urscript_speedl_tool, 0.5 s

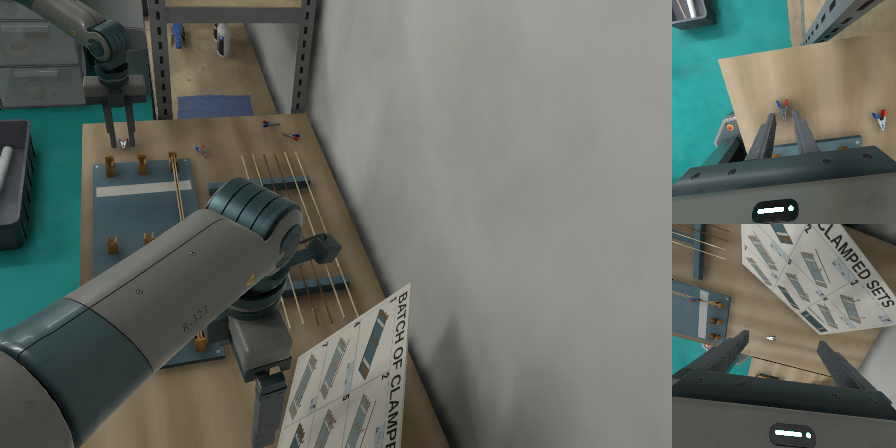R -25 615 358, 0 100 0, 41 0 -91, 128. L -398 894 1150, 0 100 -1, 96 0 29, 30. Base. Camera 917, 9 69 72, 99 -14 0

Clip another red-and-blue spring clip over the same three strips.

speedl(in_tool([0.000, 0.000, 0.000, 0.00, 0.00, 0.00]), a=5) # right
rq_move(0) # right
speedl(in_tool([0.049, 0.001, -0.050, 0.00, -0.90, 0.00]), a=5) # left
rq_move(182) # left
set_base([0.000, 0.000, 0.000])
